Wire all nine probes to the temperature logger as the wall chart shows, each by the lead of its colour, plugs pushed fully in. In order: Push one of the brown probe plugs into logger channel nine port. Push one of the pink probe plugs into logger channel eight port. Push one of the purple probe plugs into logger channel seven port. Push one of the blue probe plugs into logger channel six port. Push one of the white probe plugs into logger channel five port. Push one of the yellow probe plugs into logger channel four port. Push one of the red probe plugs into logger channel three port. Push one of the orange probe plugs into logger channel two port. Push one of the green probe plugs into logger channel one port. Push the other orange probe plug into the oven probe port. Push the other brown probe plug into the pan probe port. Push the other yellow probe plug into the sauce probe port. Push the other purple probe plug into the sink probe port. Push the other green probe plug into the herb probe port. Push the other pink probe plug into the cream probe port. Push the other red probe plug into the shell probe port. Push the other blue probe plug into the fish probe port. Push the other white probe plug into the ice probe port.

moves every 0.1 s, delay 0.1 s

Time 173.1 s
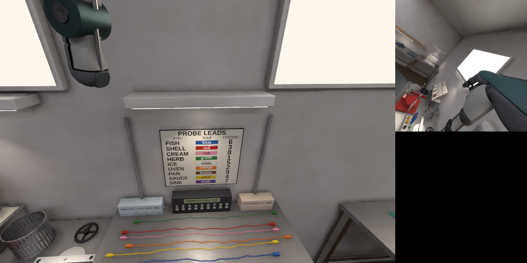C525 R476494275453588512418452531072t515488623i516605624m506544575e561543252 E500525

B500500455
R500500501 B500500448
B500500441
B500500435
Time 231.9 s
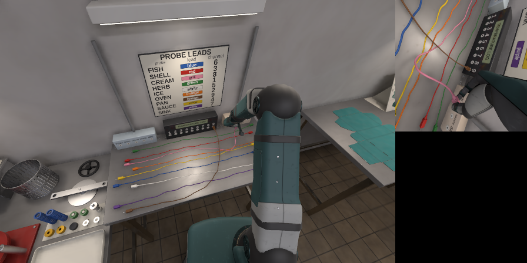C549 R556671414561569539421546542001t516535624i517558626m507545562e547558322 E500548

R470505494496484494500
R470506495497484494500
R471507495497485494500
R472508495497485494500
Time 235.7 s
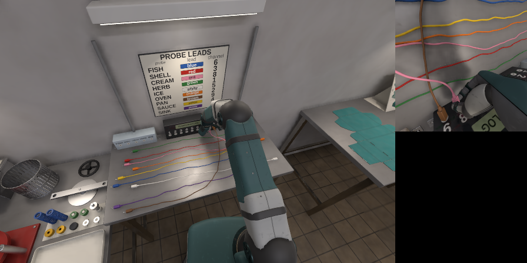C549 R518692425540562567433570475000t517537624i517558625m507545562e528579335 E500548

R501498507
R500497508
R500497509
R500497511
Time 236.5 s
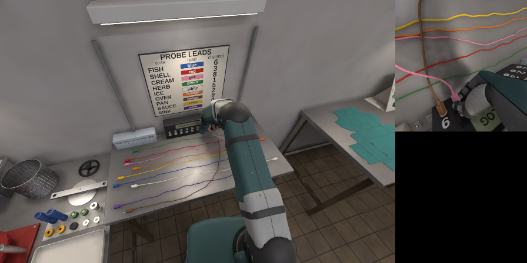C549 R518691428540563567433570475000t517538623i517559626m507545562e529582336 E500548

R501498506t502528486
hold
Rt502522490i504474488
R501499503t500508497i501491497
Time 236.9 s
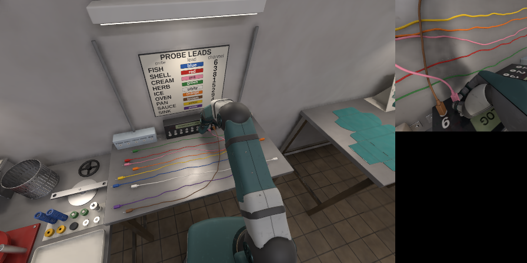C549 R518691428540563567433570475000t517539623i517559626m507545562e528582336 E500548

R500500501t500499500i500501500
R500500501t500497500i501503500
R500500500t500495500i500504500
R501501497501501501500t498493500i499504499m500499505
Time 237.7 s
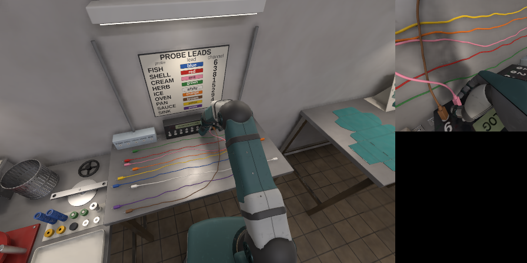C549 R518692425541561568431569479010t516529624i516566626m507543570e529580335 E500548

Rm500500502
R501500500m500500502
Rt499505500i500494500
hold
Rt500505500i501493500
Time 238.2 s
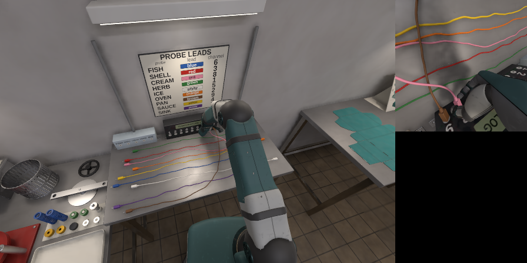C549 R519692424541561568430569480008t515530624i515564626m507543573e529579334 E500548

Rt500504500i501493500
Rt500501500i500497499
Rt501513496i502486495m500500499
Rt503525489i505476488m500500497
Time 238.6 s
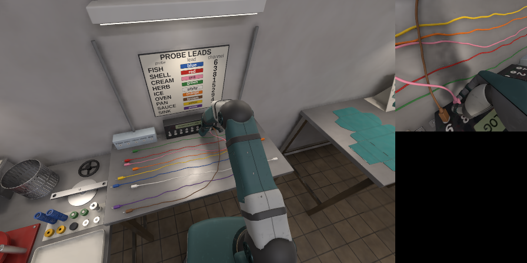C549 R519692424541561568430569480002t515533625i516558627m507543574e529579334 E500548

Rt504533484i506469483
Rm500500497
Ri506469483m500500497
Rm500500497
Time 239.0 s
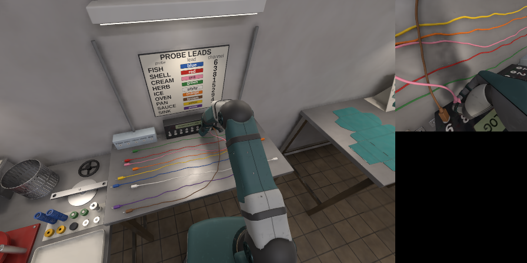C549 R519692425541561568430569480000t515536624i516557625m507544571e529579334 E500548

Ri506468483m500500497
hold
Rm500500497
R499500501
R499500503t505531485m500500497
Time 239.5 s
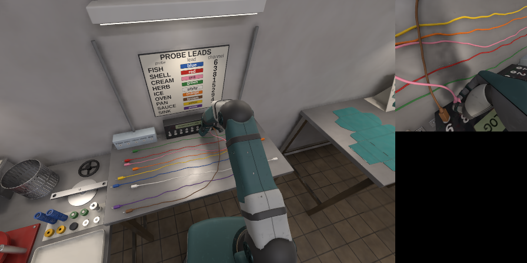C549 R519692424541561568430569480000t515536624i516557626m507544566e529579334 E500548

R499500504
R499500505
R499499506m500501499
R499499507
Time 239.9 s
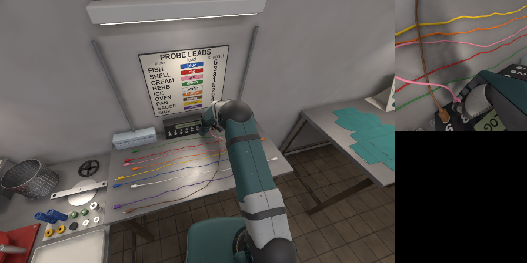C549 R519693425541561567430569480000t516536624i516557626m507544564e529580335 E500548

R498499508
R498499509
hold
Rt500531485
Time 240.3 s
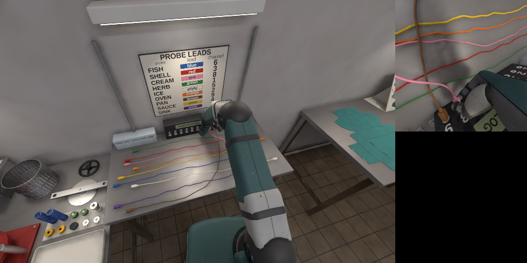C549 R518693426541562567431569479000t518536624i516557626m507545563e528580336 E500548

hold
hold
R499499508
R499498508
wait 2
R499498508
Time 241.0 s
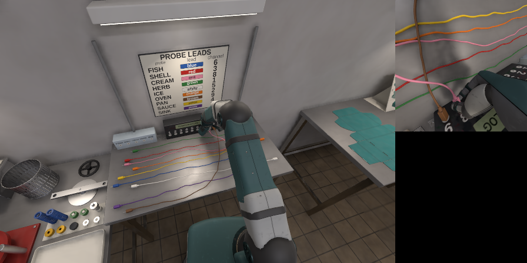C549 R518692426541562567431569479000t518536624i516557626m507545563e528580336 E500548

hold
R499498509
R499498506
hold
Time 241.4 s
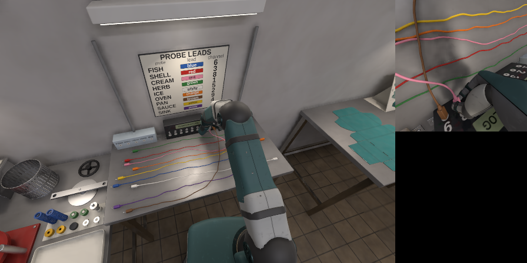C549 R518692427541562567431569479000t517536624i516557626m507545563e528580336 E500548

Rt500530486i506467482
R499499505
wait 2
R500499503t499516494i502482493
R500500501t500499500i500499500
R500500501t500498500i500502500
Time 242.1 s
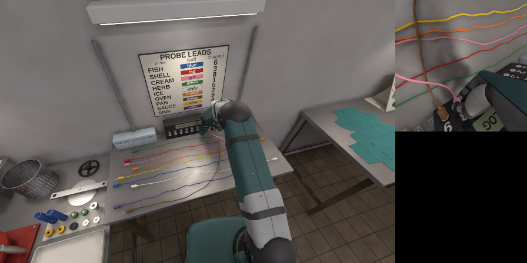C549 R518692426541561567430569480001t516535624i516557626m507545563e528580335 E500548

Rt501497500i501504500
Rt500495500i500507500m500500502
Rt499494500i499507499m500497504
Rt499497500i499504499m500499507
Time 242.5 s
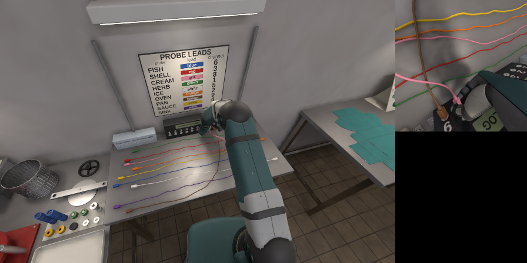C549 R518692426541561568430569480008t517530624i516563626m507544564e528580335 E500548

R500498498t499497500i499503500m500500504
R497492492m499500503
R494484485501500501500t499499500m499500502
R498475479502504503500
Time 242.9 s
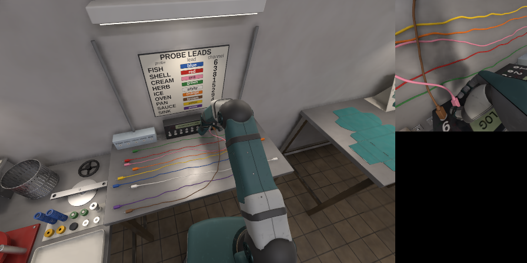C549 R517690424541561568430569480013t516527624i515567626m506543570e528578334 E500548

R504468476503508505500m500500502
R511466474504512507500m500500502
R517470473504514508500m500500502
R523480474504515508500m500500502
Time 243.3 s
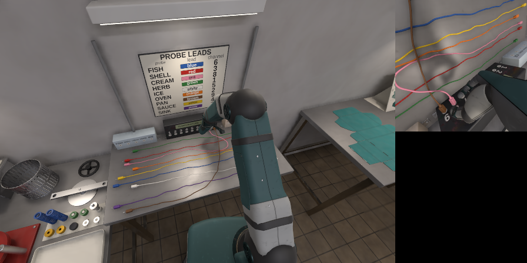C549 R520676413545561566423563494013t515527624i515567626m506543572e530563324 E500548

R530490475504515507500m500501502
R534497477503515507500
R536500479503516507500
R536501480504516507500
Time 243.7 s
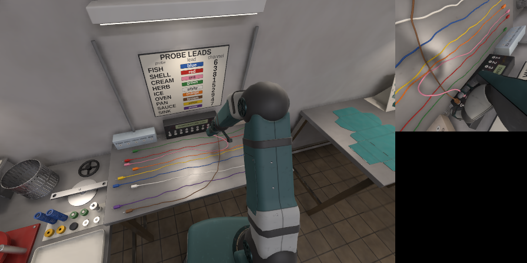C549 R533672402552563558417554516013t515527624i515567626m506543574e536554316 E500548

R535501480504516507500
R535502479504516506500
R535501480504515506500
R535501480505516506500
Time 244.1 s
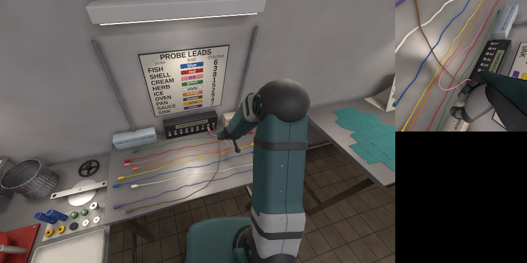C549 R548673393558565548419543540013t515527624i515567626m506544574e542550312 E500548

R535501480505516506500
R535501480505516506500
R535501481505516506500
R534501481505516506500
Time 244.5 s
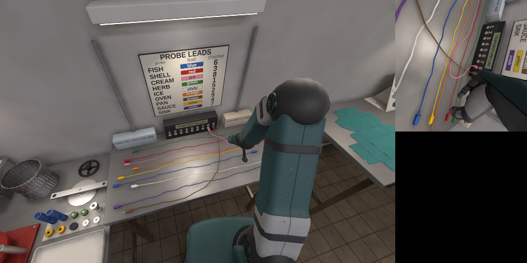C549 R563673384562568539427531561013t515527624i515567626m506544574e548548309 E500548

R534502481505516506500
R534503481505515505500
R533504481506515505500
R532507481506516506500
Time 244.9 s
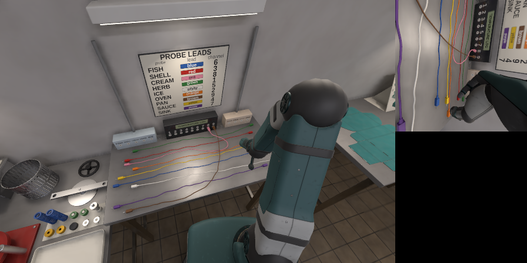C549 R577675375564571529442520579013t515527624i515567626m506544574e554547307 E500548

R531511482506516506500
R529515484506514505500
R525517486506512504500
R522517488505510503500
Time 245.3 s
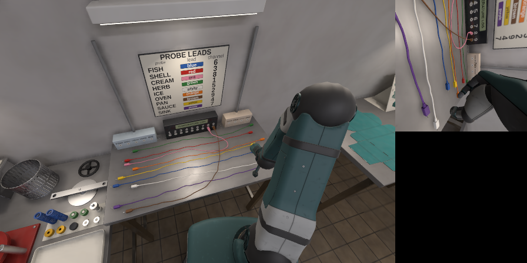C549 R589680368563575522460507591013t515527624i515567626m506544574e562550309 E500548

R518515489504508502500
R514512492502506501500
R509508494
R505504497500502500500
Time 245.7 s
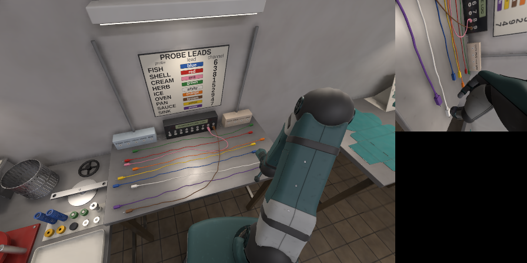C549 R596686364563576518470502595013t515527624i515567626m506544574e568556314 E500548

R502501499
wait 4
R500500500
hold
hold
R500511499500499499500
R501522499500499498500
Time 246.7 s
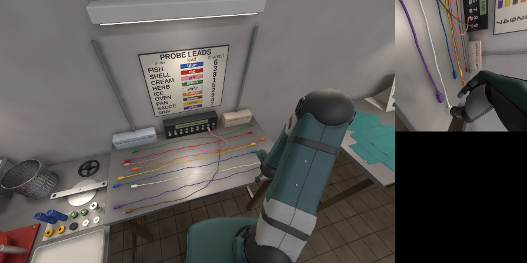C549 R597687363563576518471501596013t515527624i515567626m506544574e569557315 E500548

R501525500501499498500
R500523500
R500519499500499499500
R500514500
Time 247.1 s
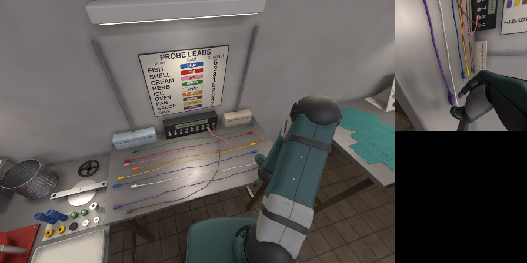C549 R597697363564574519470502595013t515527624i515567626m506544574e573566322 E500548

R500508500
hold
Rt500504500i501495500
hold
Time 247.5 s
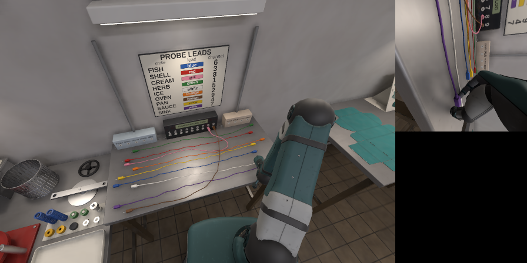C549 R597700364565573520469501595013t515527624i515567625m506544574e574570325 E500548

Rt500504500i501494500
Rt500503500i501493499
Rt500503500i501492499
Rt500503500i501492499
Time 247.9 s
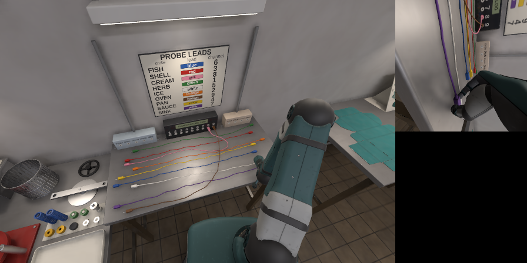C549 R597700364565573520469501595008t515531624i515565626m506544574e574570325 E500548

Rt500503500i501492499
Rt500503500i501491499
Rt499503500i501491499
Rt500504500i502490499
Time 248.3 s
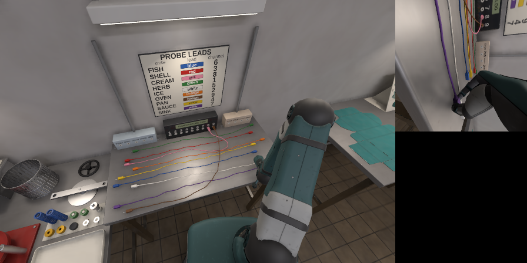C549 R597700364565573520469501595003t515535624i515562627m506544574e574570325 E500548

Rt501510497i503484495m500500499
Rt503522491i505473488m500500497
Rt504531484i507464480
Rt504530485i507465481m500500497
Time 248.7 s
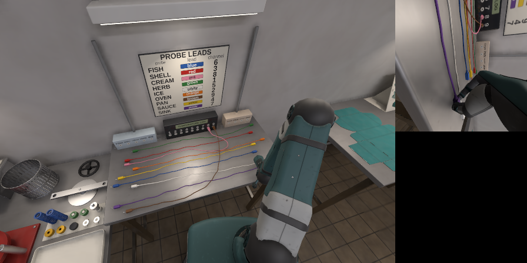C549 R597700364565573520469501595000t515536624i515559627m506544574e574570325 E500548

Rt504530485i508463480m500500497
Rm500500497
Rm500500497
hold
Rm500500497
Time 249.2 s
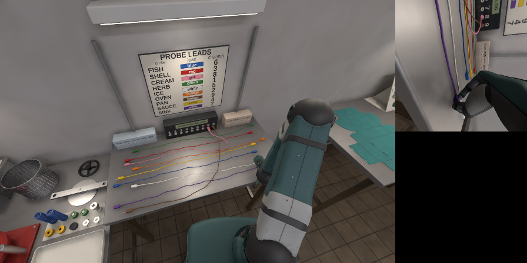C549 R597700364565573520469501595000t516538623i515559627m506544568e574570325 E500548

R500498498
R500487499m500500497
R498477506498497499500t504528487i507466483m500500497
R493472514496493497500t502521492i505473488
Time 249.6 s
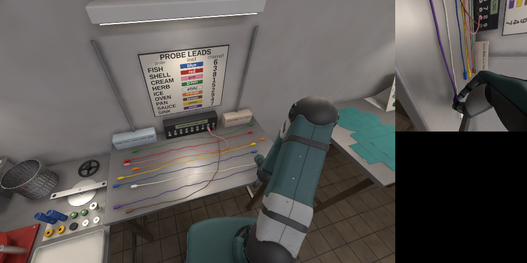C549 R597696364565574520469502595000t516538624i516559626m506544565e573567323 E500548

R489472523495490495500t501513496i503480493m500501498
R486472530494487494500
R483472533493485493500t502515495
R482472535493485493500t503520492i504479491
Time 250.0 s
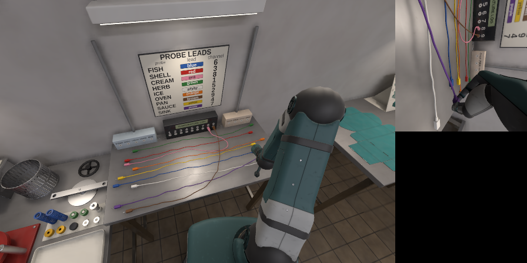C549 R592684375567570525454513588001t515535625i516558626m506545562e565557316 E500548

R480474533493485493500t503523490i505476489
R478476531493485493500t503526489i505473487
R476479528494485493500t503529487i506470485
R473482524494484492500t504532485i507467483
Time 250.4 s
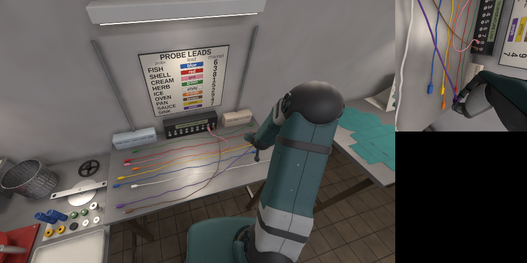C549 R583672389568565533438528573000t516536624i516557626m506545562e558551311 E500548

R471486520494484493500t505533484i507466482
R469489517495484493500
R466493514495484493500t504533484
R464497510495484493500
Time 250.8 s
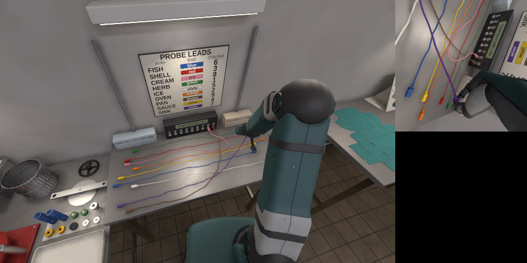C549 R570666397566560545426542553000t516536624i516557626m506545562e552549310 E500548

R463499506496484494500
R461502503496484494500
R460504502496484494500
R460506501497483494500t504530486i506469484
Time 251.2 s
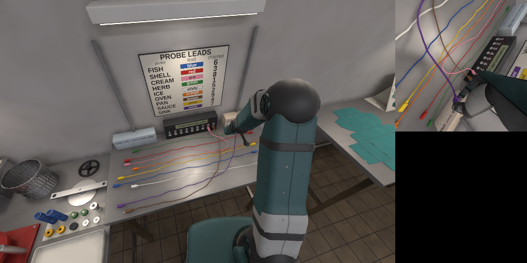C549 R554666400560557556421553531000t515536624i516557626m506545562e546549311 E500548

R460507500497483493500t505533484i507466482
R460507500497483494500
R461510501497484494500
R462515502497484493500
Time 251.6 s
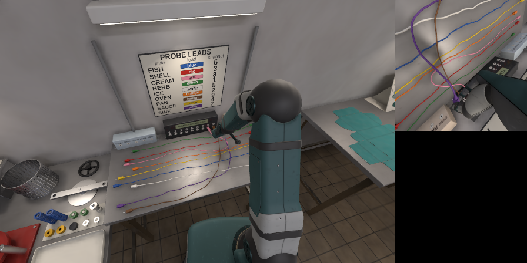C549 R539669401551554567421561511000t516536624i516557626m506545562e539550312 E500548

R464521505497483493500
R467528508497484493500
R470533512497485493500
R473535516497486493500
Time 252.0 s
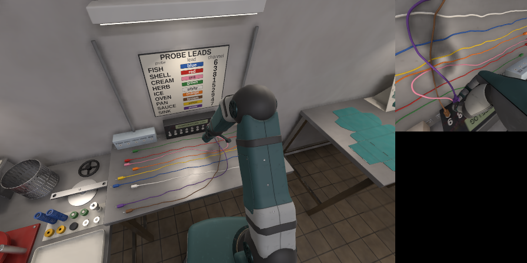C549 R522680404538553576430570486000t516536624i516557626m506545562e532557319 E500548

R478530520498489495500
R484519524499494497500
R489510523
R492505518
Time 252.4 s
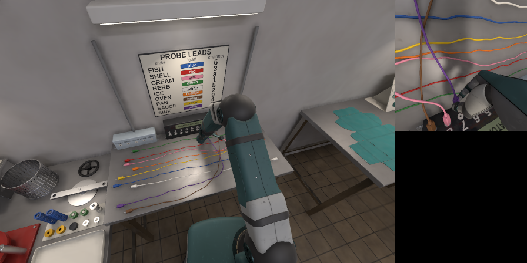C549 R513691414531553579437574475000t516536624i516557626m506545562e527570328 E500548

R495503511t504530486i506469484
R498501505t504523490i505476489
Rt503516495i503483494m500500499
hold
